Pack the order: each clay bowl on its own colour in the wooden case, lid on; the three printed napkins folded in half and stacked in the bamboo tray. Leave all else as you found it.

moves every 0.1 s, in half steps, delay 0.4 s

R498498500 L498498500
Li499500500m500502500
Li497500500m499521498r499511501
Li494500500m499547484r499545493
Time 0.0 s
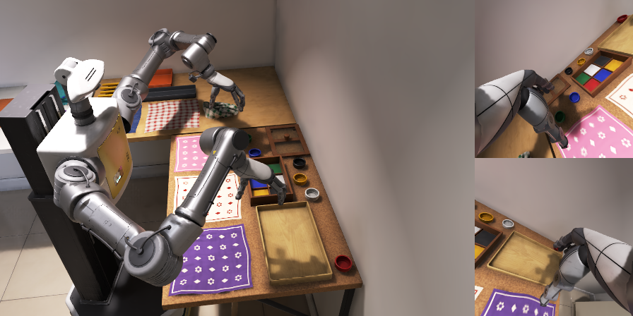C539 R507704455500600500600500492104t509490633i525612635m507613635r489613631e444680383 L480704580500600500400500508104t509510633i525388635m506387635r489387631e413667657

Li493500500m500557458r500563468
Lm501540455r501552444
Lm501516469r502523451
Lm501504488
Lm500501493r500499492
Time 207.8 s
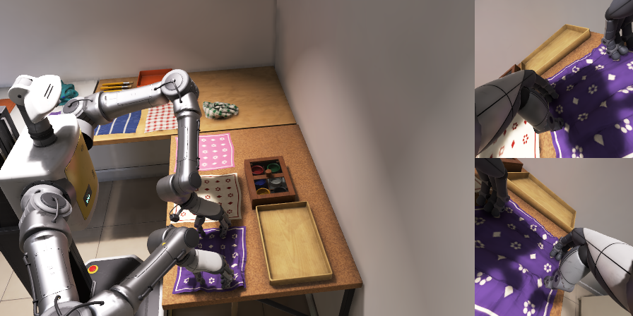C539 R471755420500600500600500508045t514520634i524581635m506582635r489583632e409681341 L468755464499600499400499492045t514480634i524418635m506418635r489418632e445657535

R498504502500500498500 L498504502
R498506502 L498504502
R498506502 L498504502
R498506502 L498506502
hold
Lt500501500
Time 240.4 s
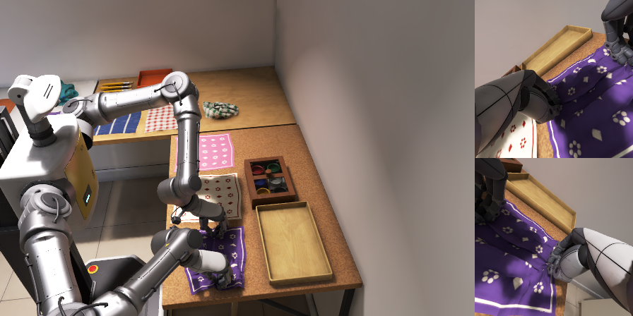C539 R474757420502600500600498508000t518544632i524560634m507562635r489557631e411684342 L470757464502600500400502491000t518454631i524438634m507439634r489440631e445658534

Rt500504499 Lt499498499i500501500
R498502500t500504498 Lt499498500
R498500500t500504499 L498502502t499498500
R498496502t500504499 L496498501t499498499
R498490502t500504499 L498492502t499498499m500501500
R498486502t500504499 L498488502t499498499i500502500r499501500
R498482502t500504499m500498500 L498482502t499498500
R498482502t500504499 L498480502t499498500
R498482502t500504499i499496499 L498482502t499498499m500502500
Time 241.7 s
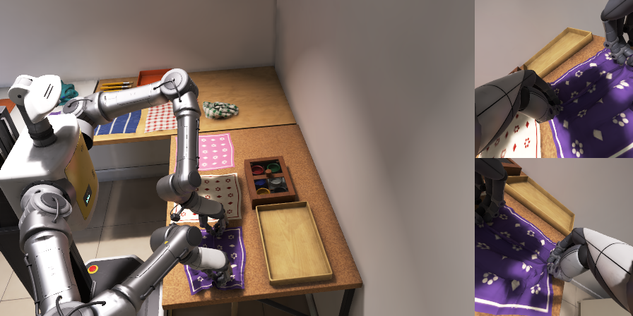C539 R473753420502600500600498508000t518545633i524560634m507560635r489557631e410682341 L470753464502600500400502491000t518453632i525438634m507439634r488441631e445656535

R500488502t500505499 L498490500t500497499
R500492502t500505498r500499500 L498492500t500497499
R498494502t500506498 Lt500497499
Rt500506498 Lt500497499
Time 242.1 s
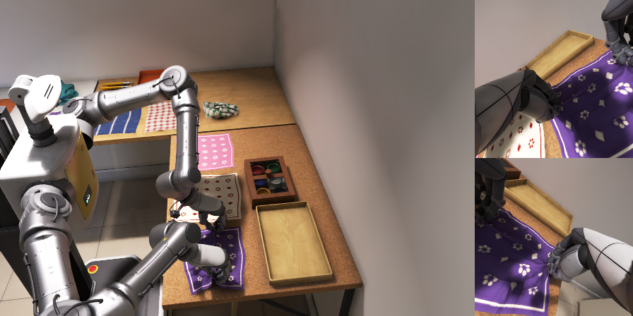C539 R473750420502600500600498508000t518544633i524560635m507559634r489556631e410680341 L470750464502600500400502491000t518453632i524438634m507440635r488442631e444654536

Rt500506498 Lt500497499
Rt500506498 Lt500497499
Rt500506498 Lt500497499
Rt500506498 Lt500497499
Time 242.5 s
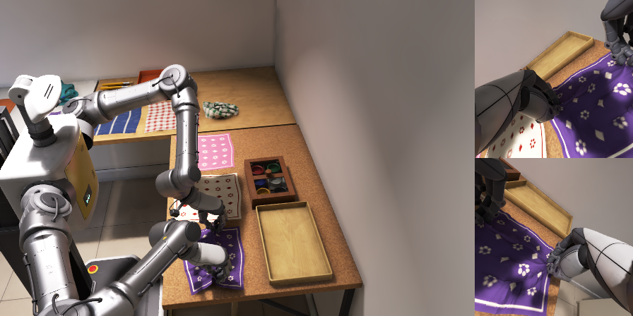C539 R473748420502600500600498508000t518545633i525559635m507559634r489555631e410680341 L470749464502600500400502491000t518453632i524438634m507440635r488442631e444653536

Rt500506498 Lt500497499
R498496502t500506498 L498494502t500497499
R498490502t500506498 L498490502t500497499
R500480500t500506498 L498480502t500497499
R500470500t500506498 L498472502t500497499
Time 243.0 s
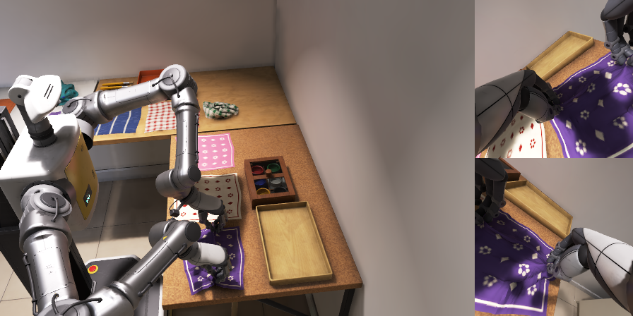C539 R473748420502600500600498508000t518545633i525559635m507559634r489555631e410680341 L470749464502600500400502491000t518453632i524438634m507440635r488442631e444653536

R498462502t500506498 L498464502t500497499
R498458502t500506498 L497458504t500497499
R502456502t500506498 L499454504t500497499
R504456503t500506498 L502454502t500497499
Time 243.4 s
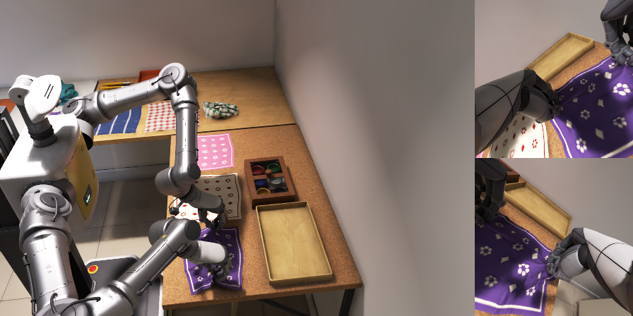C539 R474746420502600500600498508000t518545633i525559635m507559634r489555631e409679341 L470746464502600500400502492000t518453632i524438634m507440635r488442631e444652536

R507456505t500506498 L505456505t500497499
R513458510t500506498 L509458507t500497499
R516460513t500506498 L516460513t500497499
R522464513t500506498 L520464515t500497499
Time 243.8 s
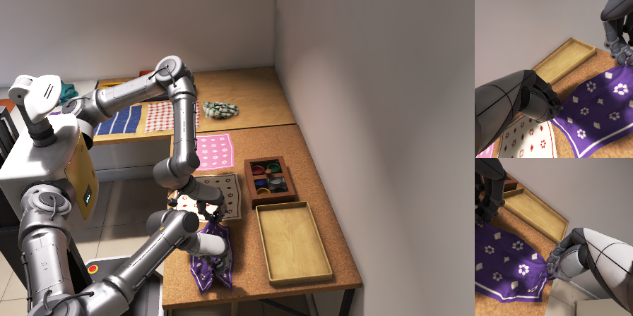C539 R474737420502600500600498508000t518545633i525559635m507559634r489555631e408675341 L470737464502600500400502491000t518453632i524438634m507440635r488442631e442647539

R526468518t500506498 L524468518t500497499
R528472518t500506498 L526470518t500497499
R530474519t500506498 L528472518t500497499
R530474519t500506498 L529474520t500497499
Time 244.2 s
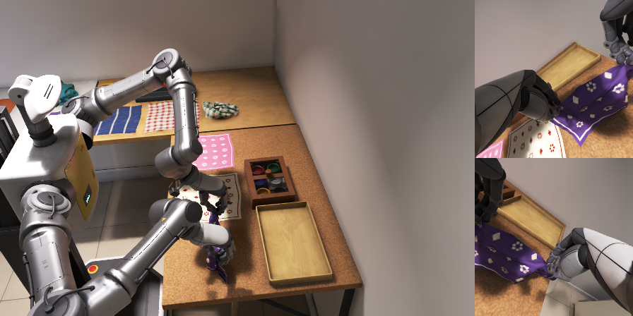C539 R477728422502600500600498508000t518545633i525559635m507559634r489555631e410673342 L473729466502600500400502491000t518453632i524438634m507440635r488442631e440642542

R528476518t500506498 L528476518t500497499
R524480516t500506498 L524478518t500497499
R516484513t500506498 L516484513t500497499
R509488509t500506498 L509488507t500497499
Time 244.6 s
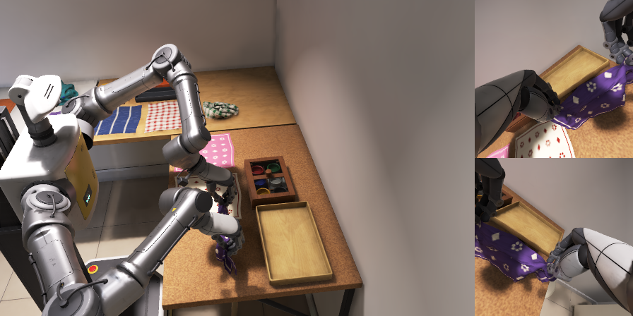C539 R484723426502600500600498508000t518545633i525559635m507559634r489555631e416673346 L480723470502600500400502491000t518453632i524438634m507440635r488442631e439640547

R503492505t500506498 L503494505t500497499
Rt500506498 Lt500497499
Rt500506498 L498498502t500497499
Rt500506498 Lt500497499
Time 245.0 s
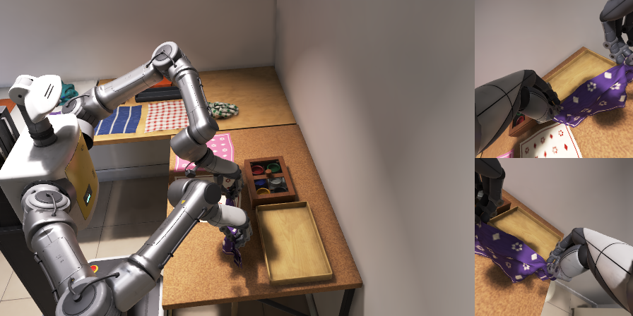C539 R489719429502600500600498508000t518545633i525559635m507559634r489555631e421674349 L485719473502600500400502491000t518453632i524438634m507440635r488442631e438640551

Rt500506498 Lt500497499
Rt500506498 Lt500497499
Rt500506498 Lt500497499
Rt500506498 Lt500497499
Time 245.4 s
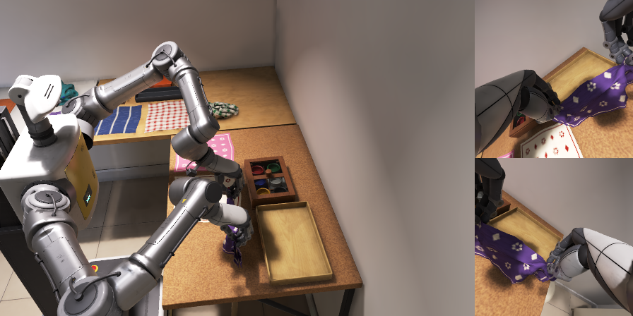C539 R489718429502600500600498508000t518545633i525559635m507559634r489555631e422674350 L485718473502600500400502491000t518453632i524438634m507440635r488442631e438640551

Rt500506498 Lt500497499
Rt500506498 Lt500497499
Rt500506498 Lt500497499
Rt500506498 Lt500497499
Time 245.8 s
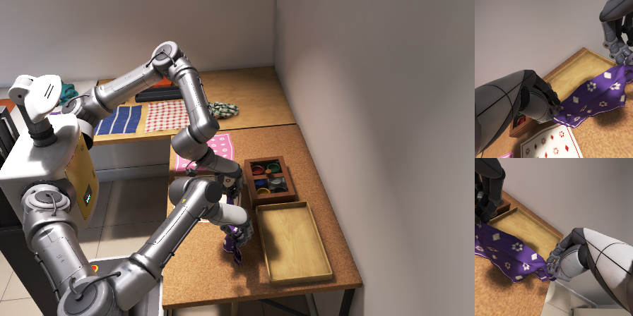C539 R489719429502600500600498508000t518545633i525559635m507559634r489555631e422674350 L485718473502600500400502491000t518453632i524438634m507440635r488442631e438640551

Rt500506498 Lt500497499
Rt500506498 Lt500497499
Rt500506498 Lt500497499
Rt500506498 Lt500497499
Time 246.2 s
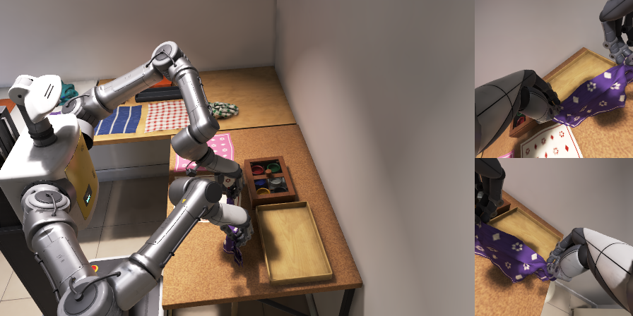C539 R489719429502600500600498508000t518545633i525559635m507559634r489555631e422674350 L485718473502600500400502491000t518453632i524438634m507440635r488442631e438640551

Rt500506498 Lt500497499
Rt500506498 Lt500497499
R502500502t500506498 L500500502t500497499
R504504501t500506498 L504504503t500497499
R510510501t500506498 L510508503t500497499
R516514504t500506498 L516512504t500497499
R519516505t500506498 L521518505t500497499
R524518503t500506498 L523520505t500497499
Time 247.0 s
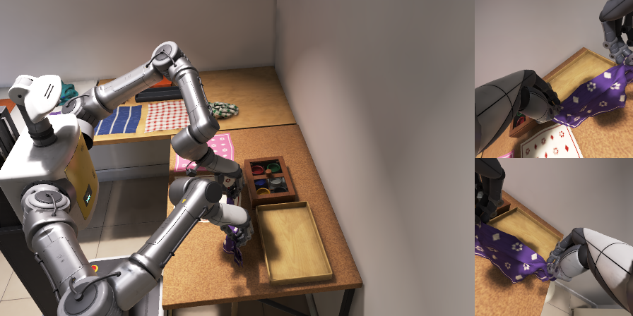C539 R490719429502600500600498508000t518545633i525559635m507559634r489555631e422674350 L485719473502600500400502491000t518453632i524438634m507440635r488442631e438640551

R526520504t500506498 L524520503t500497499
R526520504t500506498 L524520503t500497499
R524520503t500506498 L525520506t500497499
R526518504t500506498 L525520506t500497499
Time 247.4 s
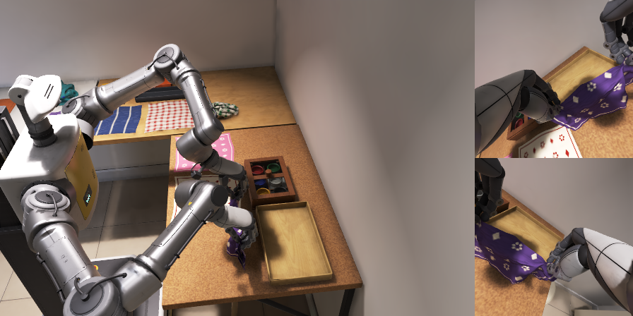C539 R493722429502600500600498508000t518545633i525559635m507559634r489555631e424676351 L489722473502600500400502491000t518453632i524438634m507440635r488442631e440642551

R526516504t500506498 L528518504t500497499
R528516504498500500500t500506498 L528514504t500497499
R530512504t500506498 L530512504t500497499
R530508504t500506498 L530510504500500500500t500497499
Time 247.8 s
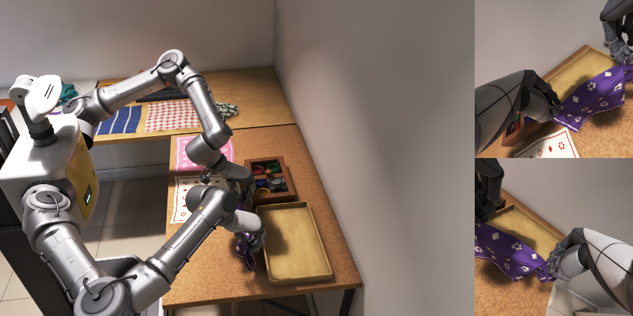C539 R499727430502600500600498508000t518545633i525559635m507559634r489555631e427679353 L495727474502600500400502491000t518453632i524438634m507440635r488442631e441647550

R530506504t500506498 L532506505t500497499
R532506505t500506498 L532504505t500497499
R532506505t500506498 L531506507t500497499
R532506505t500506498 L532508505t500497499
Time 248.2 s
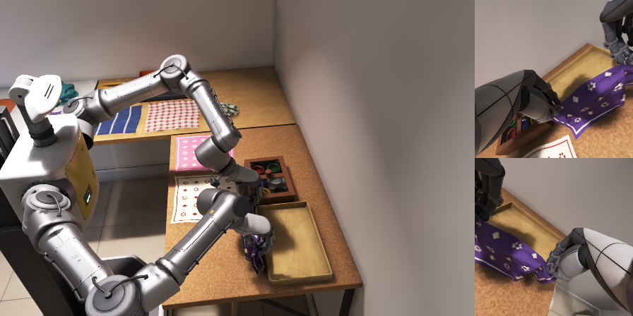C539 R506731430501600499600499508000t518545633i525559635m507559634r489555631e431682356 L501730475502600500400502491000t518453632i524438634m507440635r488442631e443651549

R532506505t500506498 L532508505t500497499
R531508507t500506498 L530508504t500497499
R530510504t500506498 L529510506t500497499
R530510504t500506498 L530510504t500497499
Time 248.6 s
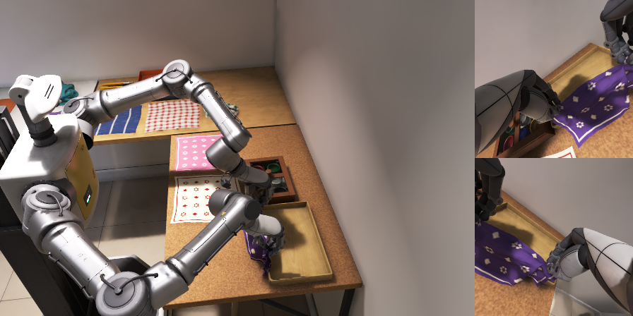C539 R513733431501600499600499509000t518545633i525559635m507559634r489555631e434684359 L509732476501600500400501491000t518453632i524438634m507440635r488442631e445655548

R530510504t500506498 L530512504t500497499
R530512504t500506498 L530512504t500497499
R530514504t500506498 L528514504t500497499
R528514504t500506498 L528514504t500497499
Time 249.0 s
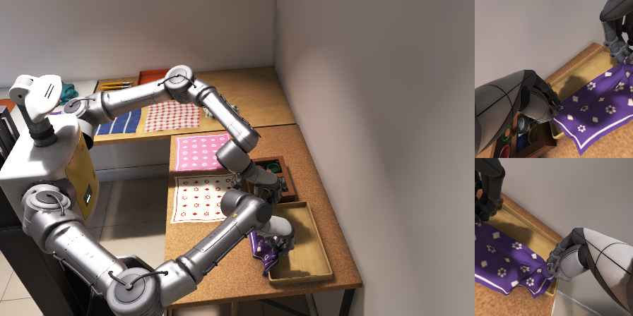C539 R521735432501600499600499509000t518545633i525559635m507559634r489555631e438686363 L516735476501600500400501491000t518453632i524438634m507440635r488442631e446659546

R528514504t500506498 L527516506t500497499
R528516504t500506498 L527516506t500497499
R528518504t500506498 L528516504t500497499
R526518504t500506498 L526516504t500497499
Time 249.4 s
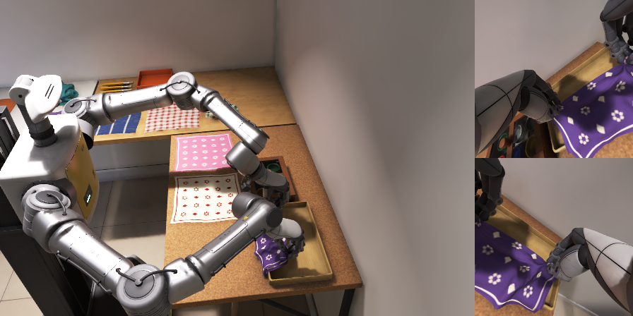C539 R528738432501600500600499508000t518545633i525559635m507559634r489555631e441688367 L523738477501600500400501492000t518453632i524438634m507440635r488442631e447664543

R525516506t500506498 L524518503t500497499
R526516504t500506498 L525518506t500497499
R526518504t500506498 L525520506t500497499
R526518504t500506498 L525518506t500497499
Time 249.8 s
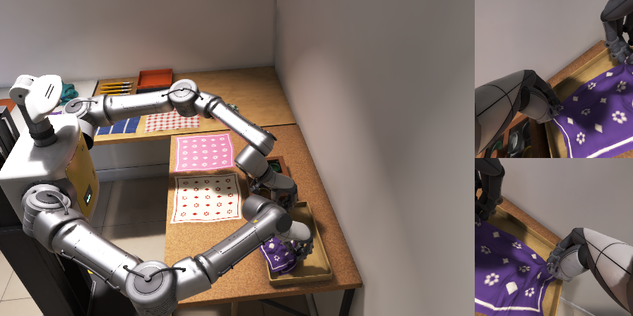C539 R534742433501600500600499508000t518545633i525559635m507559634r489555631e444691371 L530742478501600500400501491000t518453632i524438634m507440635r488442631e448670540

R525518506t500506498 L524518503t500497499
R526518504t500506498 L524518503t500497499
R522518503t500506498 L522516503t500497499
R518514503t500506498 L519516505t500497499
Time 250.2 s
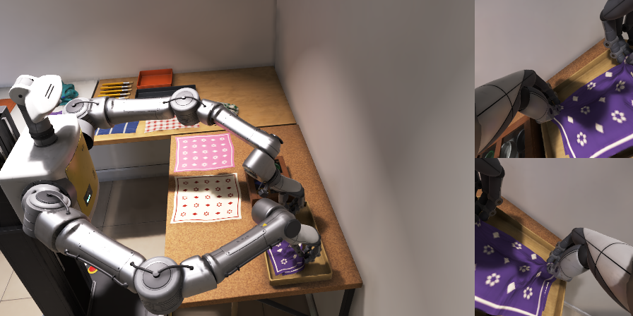C539 R541747434501600500600499509000t518545633i525559635m507559634r489555631e447694376 L536746478501600500400501491000t518453632i524438634m507440635r488442631e449676536

R512508504t500506498 L512510504t500497499
R508504503t500506498 L504504503t500497499
Rt500506498 L499500504t500497499
Rt500506498 Lt500497499
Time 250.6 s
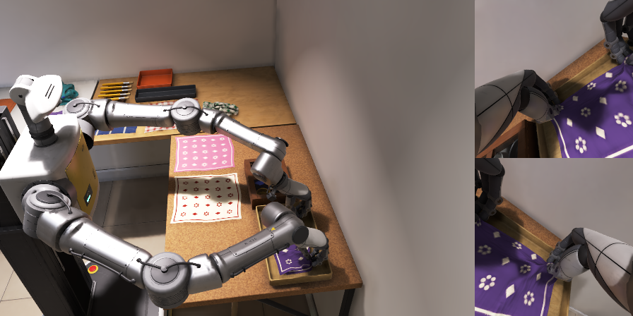C539 R546751434501600500600499508000t518545633i525559635m507559634r489555631e449696381 L542751479501600500400501491000t518453632i524438634m507440635r488442631e449682531

Rt500506498 L496498501500500498500t500497499
Rt500506498 Lt500497499
Rt500506498 Lt500497499
Rt500506498 Lt500497499
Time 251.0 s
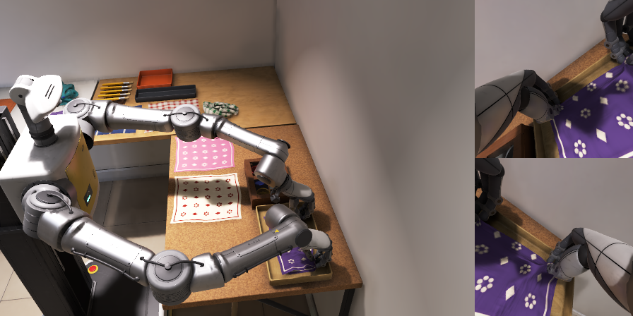C539 R549753435501600500600499508000t518545633i525559635m507559634r489555631e450697383 L544753479501600500400501491000t518453632i524438634m507440635r488442631e448685528

Rt500506498 Lt500497499
Rt500506498 Lt500497499
R495496503t500506498 L493496503t500497499
Rt500506498 Lt500497499
R498496502t500506498 Lt500497499
Rt500506498 Lt500497499
Rt500506498 Lt500497499
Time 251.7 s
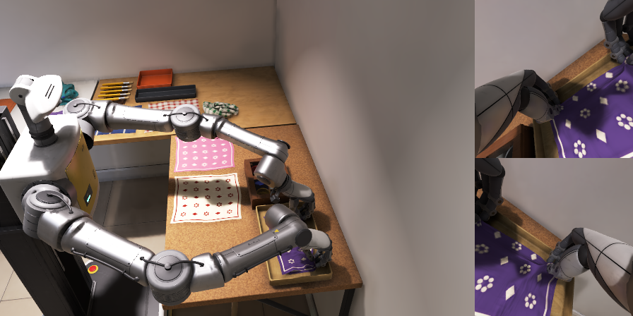C539 R549753435502600499600498508000t518545633i525559635m507559634r489555631e450697383 L544753479502600501400502491000t518453632i524438634m507440635r488442631e448685528

Rt500506498 Lt500497499
Rt500506498 Lt500497499
R498500502t500506498 L496500501t500497499
R500502502t500506498 L498502502t500497499
R500504502t500506498 L498502502t500497499
Rt500504499i499497499r500501500 L497502504t499499500i500502500m500501500r500499500
Rt499497500i500502500m500504501r500507501 L495500503t498505501i500498500m500496500r500494500
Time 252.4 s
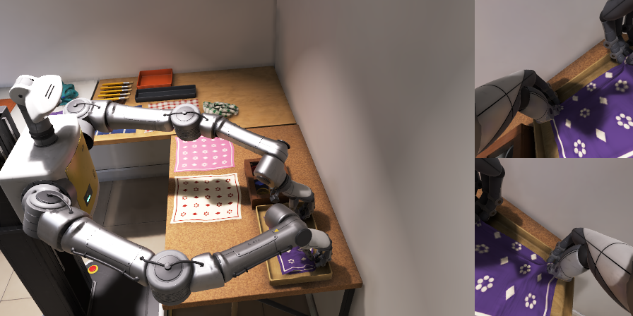C539 R549753435502600500600498508000t518545633i525559635m507559634r489555631e450697383 L544753479502600501400502491000t518453632i524438634m507440635r488442631e448685528

R496498501t498489501i500509500m500510501r500508500 L492498501t497513502i501493501m500490501r500488500
R494498501t498485501i500512500r500513500 Lt497516501i501490501m500490500r500488500
R494498499m500511501 L492496503t498512501m500491501
R494498501m499509500r500508500 L492498503m500493500
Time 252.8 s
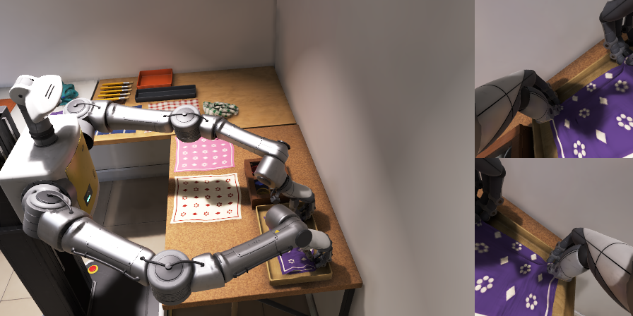C539 R549754435502600500600498508000t518545633i525559635m507559634r489555631e451698384 L545754479502600501400502491000t518453632i524438634m507440635r488442631e448686527

R494498501m499507500 L492498503
R494498501 L492498503m500499500
R496496501m500503501 L493496503m500501501
R496492501t500501500i500501500m500504500 L496492501
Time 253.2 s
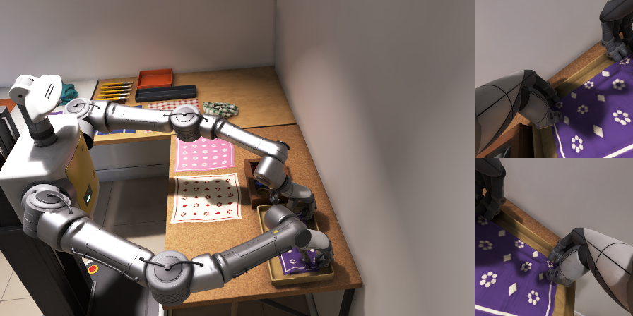C539 R548754435502600499600498508022t515531634i524570635m507568635r489568631e450698383 L544754479502600501400502491022t515468634i525429635m507430635r488429631e448685528

R496486501t500506499i500499500m501500500r500497500 L494486501m500501500
R494480501t501510498i500496499m500497499 L492482501
R492478503t501510498m500496499 L492478503
R490476503t500506499 L488476502
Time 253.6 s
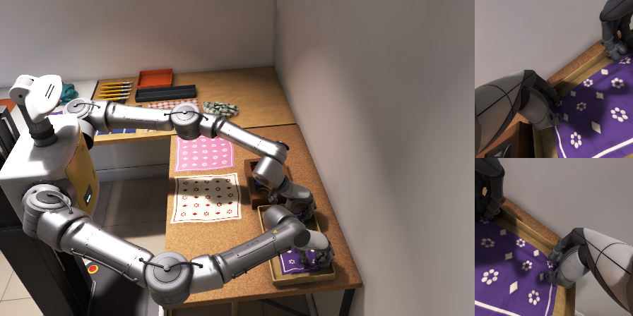C539 R548754434502600499600498508028t515529634i524572635m506575635r489572631e450698382 L543754479502600501400502491027t515471634i525428635m507427635r488428631e448685529

R490476501t498491502i500503501m500498501r500503500 L488474502
R490476501t498490502 L488476502
R490482501 L488482500
hold
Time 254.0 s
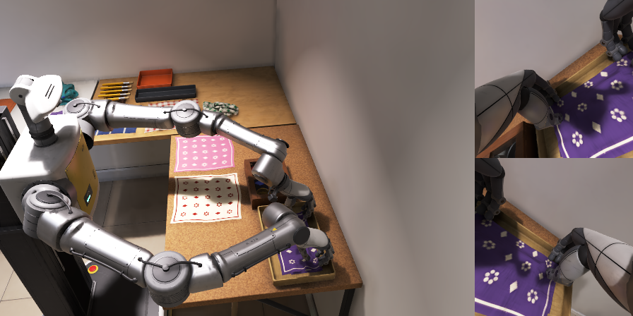C539 R547751435502600500600498509017t517538632i524569634m506574634r489569631e450696381 L543751479502600500400502491026t515471634i525428635m507428635r488428631e449682530

hold
hold
hold
R494498501500500502500 L494498501500500502500
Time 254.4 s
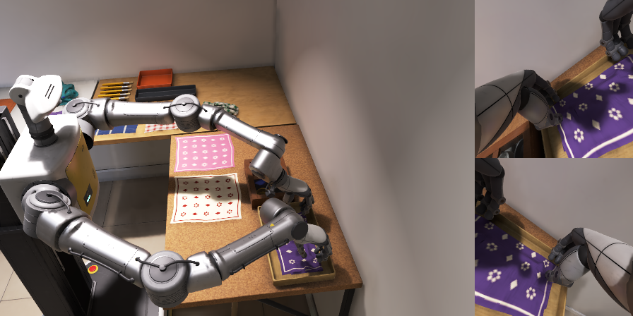C539 R545747434502600499600498508025t515531634i524571635m506572635r489572631e449694380 L541746479502600501400502491026t515471634i525428635m507428635r488428631e449678533

R490500503 L490500501499500504500
R486504502501500504500 L484506500499500506500
R480508501501500508500 L478510499499500508500
R474510500500500512500 L474512498499500510500
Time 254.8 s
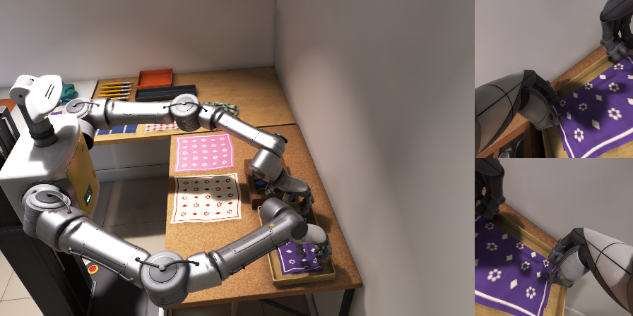C539 R545747434502600499600498508025t515530634i524571635m506572635r489572631e449694380 L541746479502600501400502491026t515471634i525428635m507428635r488428631e449678533

R474512500498500512500 L474512498498500512500
R480516501499500508500 L480516499
R488518500499500504500 L488518500499500504500
R494514501 L494514501
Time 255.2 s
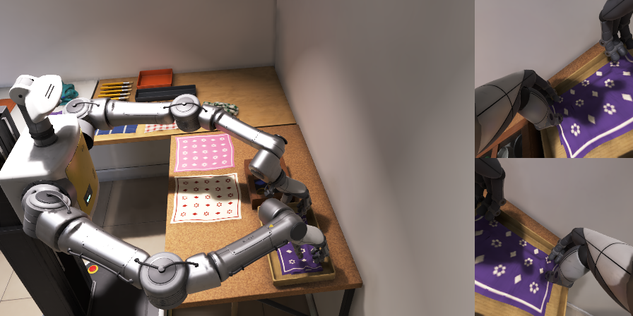C539 R542748434498600500600502508025t515530634i524571635m506572635r489572631e449694379 L538748478497600500400497491026t515471634i525428635m507428635r488428631e449679533

R498508502 L496508501
L496502501
hold
hold
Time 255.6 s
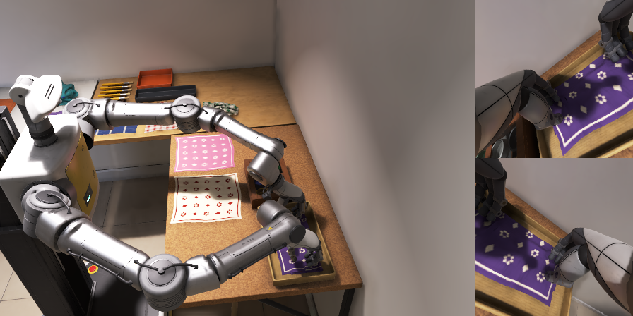C539 R538752434492600499599508508025t515530634i524571635m506572635r489572631e448695378 L534752478492600499401492491026t515471634i525428635m507428635r488428631e449681534

hold
R496498501 L498498502
R496500501 L498500502
R498502502
